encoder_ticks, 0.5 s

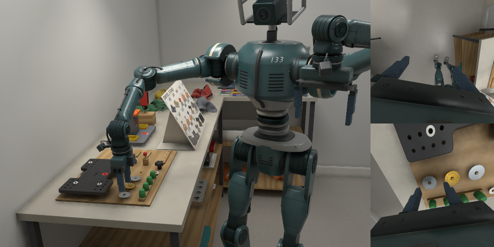R joints 85 41 -112 67 97 -66 89, 552 -323 61, -1 0 -100, -90 -43 1, 56. L joints 131 51 -115 86 -66 99 -149, 477 326 392, 0 0 -100, 0 -100 0, 110. Torso joints 490. Base. Camera 1353 554 673, -76 -56 -32, -58 81 -4
3020,2517,779,2807,3149,1292,3066,56,3534,2632,735,3023,1292,3178,349,110,490,0,0,2048

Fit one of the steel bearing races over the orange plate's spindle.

2989,2494,785,2771,3145,1313,3057,56,3534,2632,735,3023,1292,3178,349,110,490,0,0,2048
